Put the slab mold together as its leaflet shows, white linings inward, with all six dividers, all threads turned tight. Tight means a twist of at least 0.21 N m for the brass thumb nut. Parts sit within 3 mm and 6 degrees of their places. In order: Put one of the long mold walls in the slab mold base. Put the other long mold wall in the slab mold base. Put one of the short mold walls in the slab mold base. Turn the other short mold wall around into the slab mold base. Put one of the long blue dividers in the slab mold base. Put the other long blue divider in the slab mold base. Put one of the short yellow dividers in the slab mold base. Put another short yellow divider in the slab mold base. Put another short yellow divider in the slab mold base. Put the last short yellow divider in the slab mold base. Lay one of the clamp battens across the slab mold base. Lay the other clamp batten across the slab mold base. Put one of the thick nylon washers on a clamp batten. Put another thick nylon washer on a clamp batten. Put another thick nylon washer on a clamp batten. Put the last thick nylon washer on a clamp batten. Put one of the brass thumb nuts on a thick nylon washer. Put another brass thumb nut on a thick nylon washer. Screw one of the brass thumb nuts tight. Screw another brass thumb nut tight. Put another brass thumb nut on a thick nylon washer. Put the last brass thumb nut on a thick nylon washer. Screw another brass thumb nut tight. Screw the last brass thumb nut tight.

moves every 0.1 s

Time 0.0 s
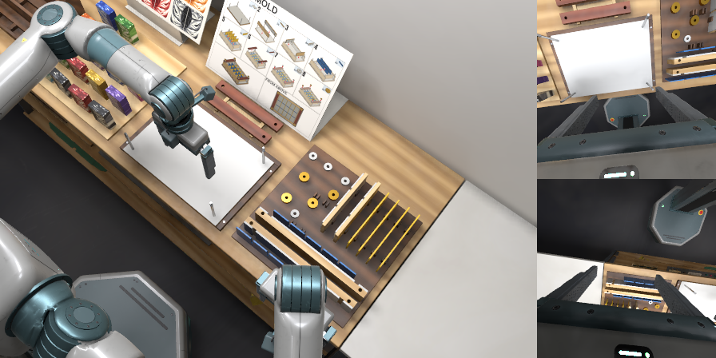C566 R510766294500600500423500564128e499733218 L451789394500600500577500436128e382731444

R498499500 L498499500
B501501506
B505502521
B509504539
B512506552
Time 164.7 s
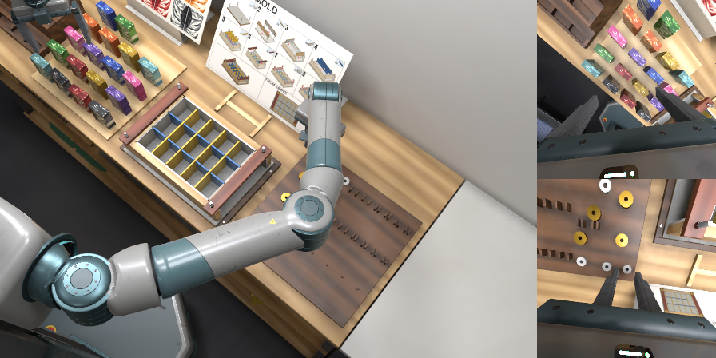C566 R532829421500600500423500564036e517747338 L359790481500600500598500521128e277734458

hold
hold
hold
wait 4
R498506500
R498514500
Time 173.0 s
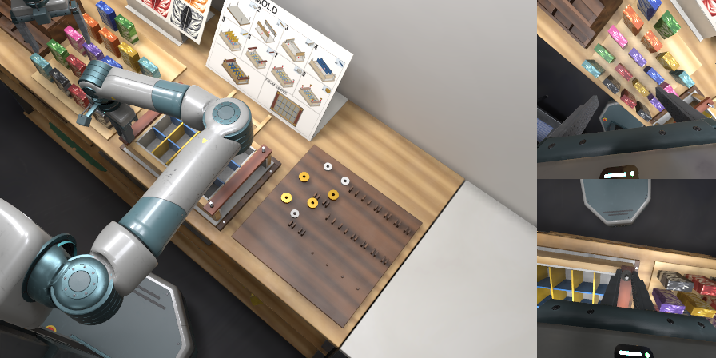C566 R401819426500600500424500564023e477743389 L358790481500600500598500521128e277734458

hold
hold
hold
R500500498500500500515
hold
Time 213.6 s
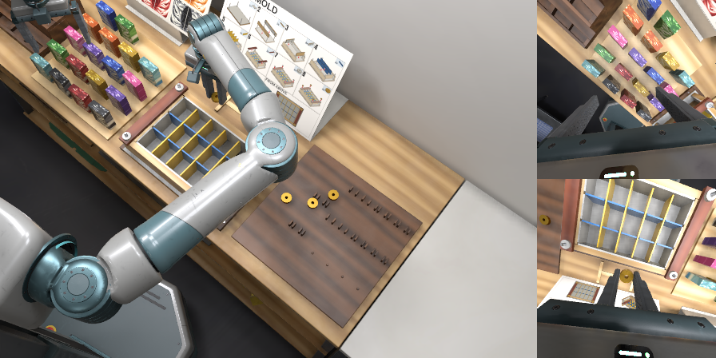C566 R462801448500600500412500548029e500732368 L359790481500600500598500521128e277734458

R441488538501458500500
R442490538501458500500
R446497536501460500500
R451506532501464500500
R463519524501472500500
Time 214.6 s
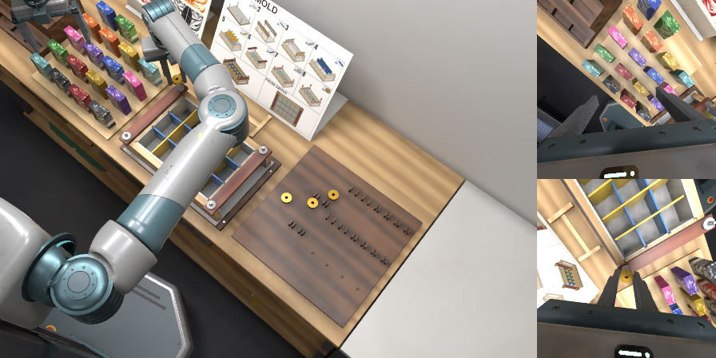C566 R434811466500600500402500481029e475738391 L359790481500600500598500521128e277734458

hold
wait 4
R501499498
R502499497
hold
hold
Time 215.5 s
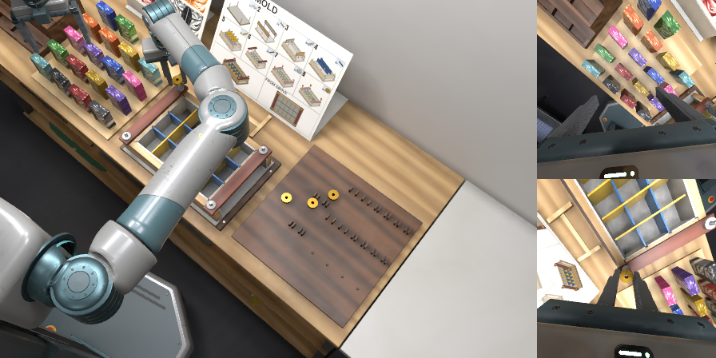C566 R435811466500600500402500481029e475738390 L358790481500600500598500521128e277734458

hold
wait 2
R500501498
R500503498
R501506498
R501506498
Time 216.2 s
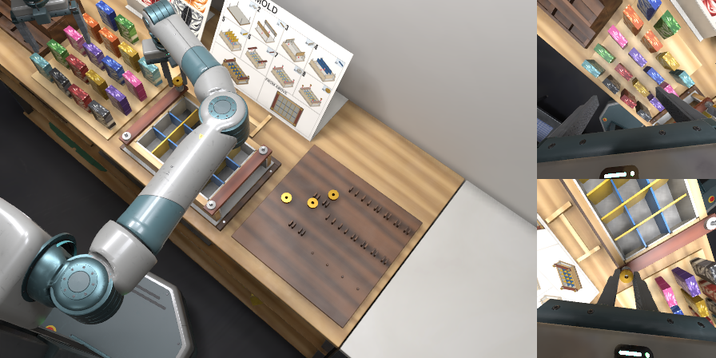C566 R435813466500600500402500481029e475739390 L358790481500600500598500521128e277734458

R501507498
R500506499
R500506499
R500504499
hold
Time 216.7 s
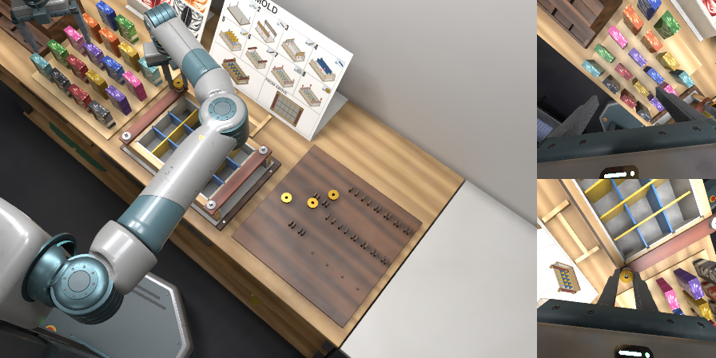C566 R435816466500600500402500481029e475741390 L358790481500600500598500521128e277734458

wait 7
R501499498500500500515
hold
hold
hold
hold
hold
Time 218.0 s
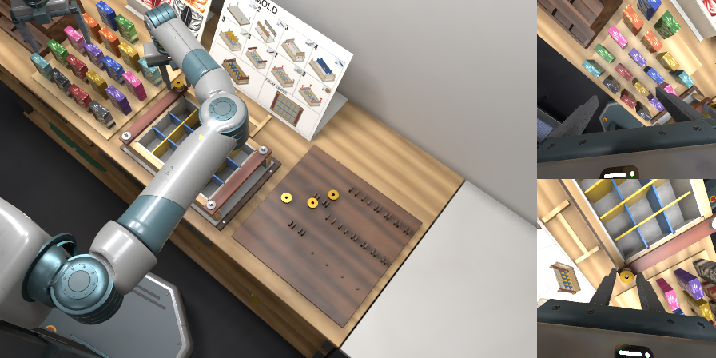C566 R435816466500600500402500481044e475741390 L358790481500600500598500521128e277734458

R500489498 L505499497500493500500
R503480495 L510500496500485500460
R514476484500501500500 L518502495500474500460
R528480470500503500497 L523503494500465500460
R540488458500505500500 L528504493500458501460
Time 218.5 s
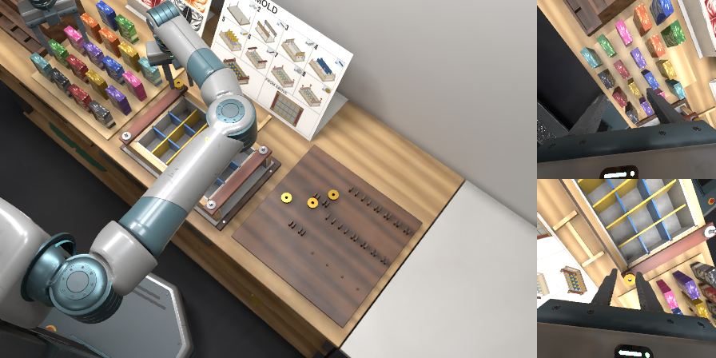C566 R438810463501600500402501482041e480737387 L363791481500600499590500543088e281734460

R547494452500506501500 L530504492500454501460
R549498449499507501500 L531504492500453500468
R549500448499507500500 L530504492500452500500
R549501448499506500500 L529504492500452500500
R549501448499506500500 L529504492500452500500e530501505
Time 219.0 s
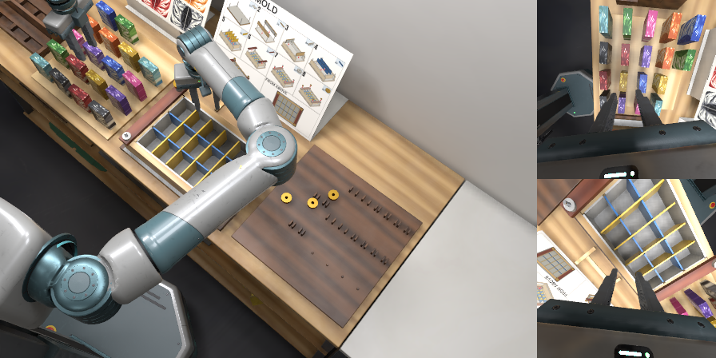C566 R459809441500600501400500492041e500737369 L376793478500600499539501592041e292735462

R550501448499506500500 L530505492501452500500e531500505
R550501448499507500500 L531504492501452500500
R549501448499507500500 L531504492501452500500
R549501448500507500500 L530504493500453500500
R548501448500506500500 L530505493500453500500
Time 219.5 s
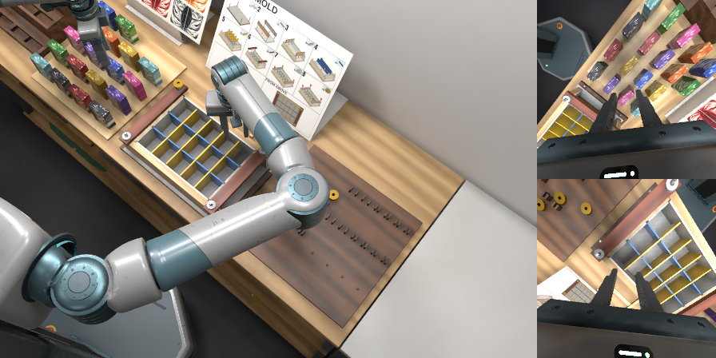C566 R479810421500600501400500501041e514737346 L388795475500600499474501597041e303736464

R549501448500506500500 L529505493500452500500
R548501448499506500500 L530505492500452500500
R549501449499507500500 L529504493500452500500
R548502449499507500500 L529504493501452500500e530500500
R547505451499506500500e510499445 L529504493501452500500
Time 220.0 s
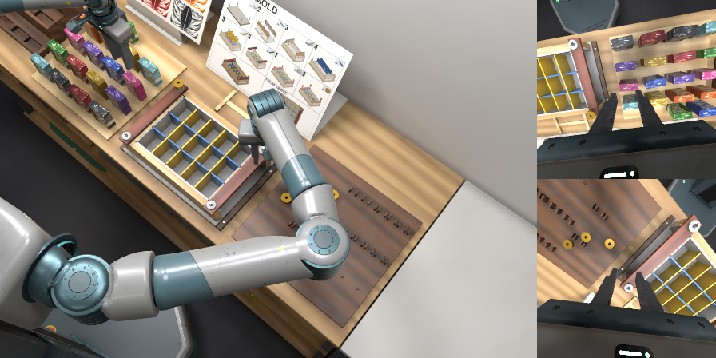C566 R499811401500600501401500510041e522738320 L401798473500600499420500560041e315737464

R541514455499505500500 L529504493501453500500
R535524462500505500500 L529504493500453500500
R524534473 L529505494500453500500
R516540483 L529505494500452500500
R507537492 L529505494500452500500
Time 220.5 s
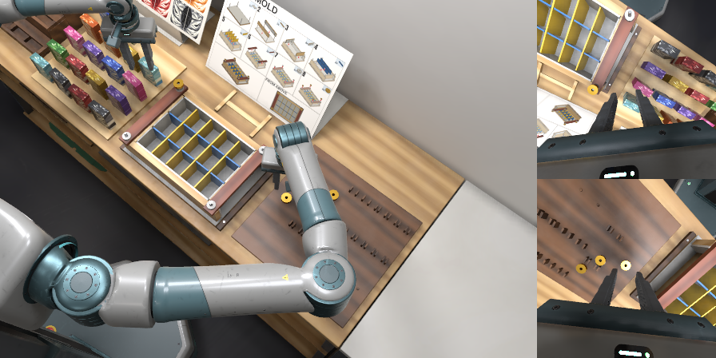C566 R511822388499600501401499515041e524741305 L413800470500600499400500498041e327737463

R503530496 L528505493500452500500
R500518498 L528505493501452500500
L528504493501452500500
L529504493501452500500
L529504493500453500500
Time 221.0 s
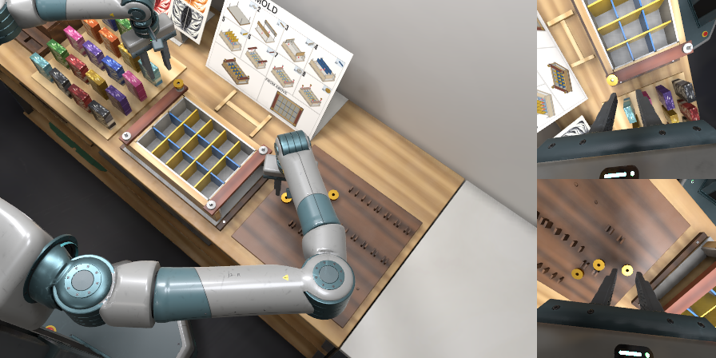C566 R512829388500600501401500515041e524744304 L424802468500600500419500441041e339738460

L528505493500455500500
L525505494500458500500
R498499500 L519509495500467500500
L512512496501477499500
L506510498
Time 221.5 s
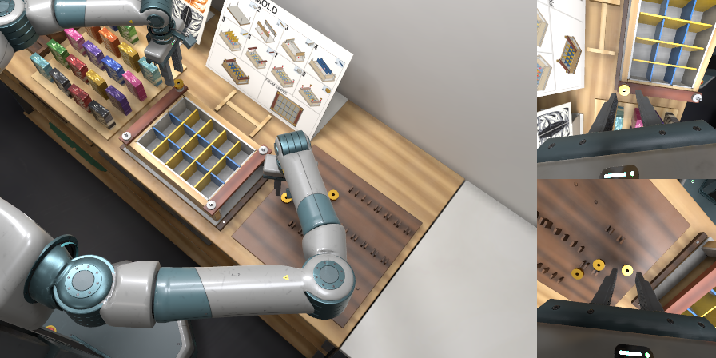C566 R512829388500600501401500515041e524744304 L434806466500600499462499407041e349741457

hold
L500501499500498500500
hold
hold
hold
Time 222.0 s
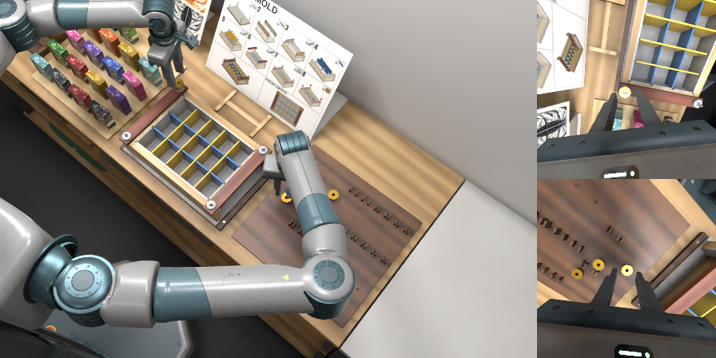C566 R512829388500600501401500515041e524744304 L435807465500600500465500406041e349741457

hold
hold
R497498501 L497499500
hold
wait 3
R499506499
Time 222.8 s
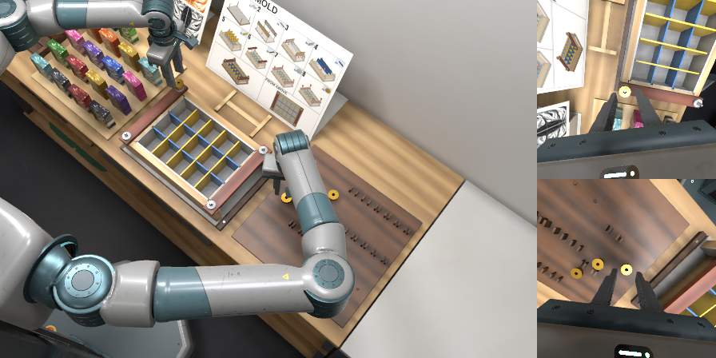C566 R512829388500600501401500515041e524744305 L434807466500600500465500406041e349741457

R498514499
R498523499
R498526500
R499523500
R498519500
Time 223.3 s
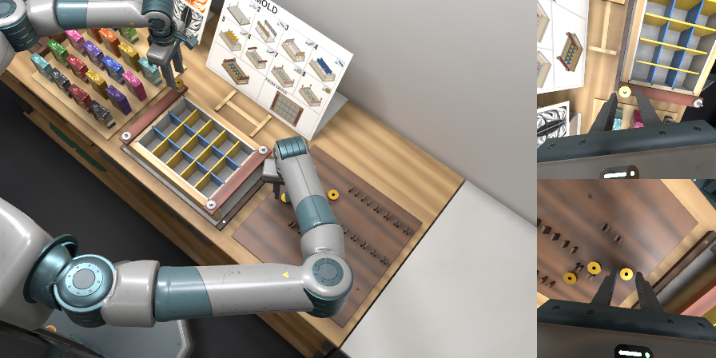C566 R511837388500600500401500515041e524747306 L434807466500600500465500406041e349741457

R499511500
hold
hold
hold
hold
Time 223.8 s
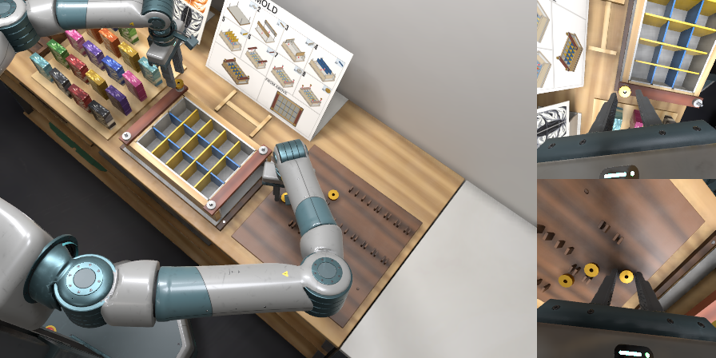C566 R511840388500600501401500515041e524749306 L434807466500600500465500406041e349741457

R498499500500500500460
hold
hold
hold
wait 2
R498490499 L499508500
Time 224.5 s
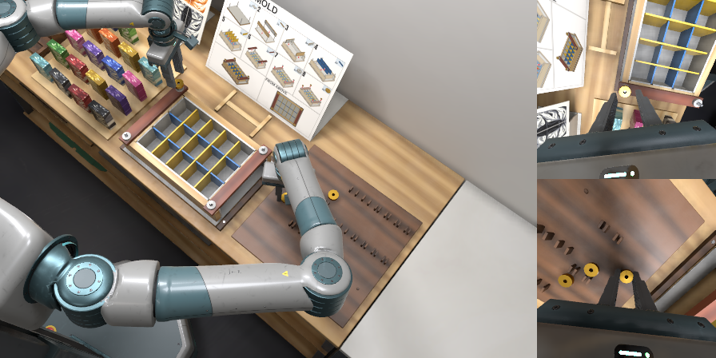C566 R511840388500600500401500515027e524749306 L434807466500600500465500406041e349741457

R496480498500499500500 L500517501
R484468496500495499500e501487499 L500525501
R470462492499489500500e501485499 L500524501
R456460489500484500500e501485499 L499517500
R449461486499480500500e501487501
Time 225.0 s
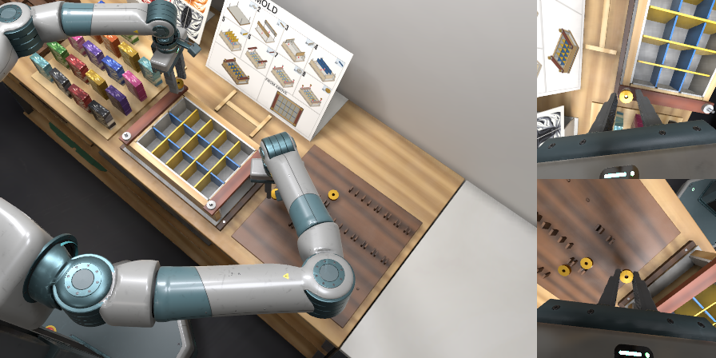C566 R504829386500600501400500506027e524744305 L435815466500600499465499406041e350745456

R445463484500479500500e501486502
R444463484499478500500e501487506
R443463484499478500500e500487512
R443463485499478501500
R443464485499479501500 L499499500
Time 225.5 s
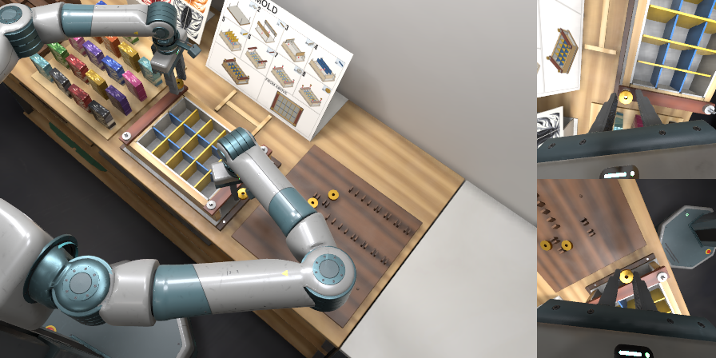C566 R480813380501600501404501473027e524738307 L435816466500600500465500406041e350746456

R444466485499479501500
R448479486499480500500
R454495488499483500500
R468509491499488500500
R481516495500493501500
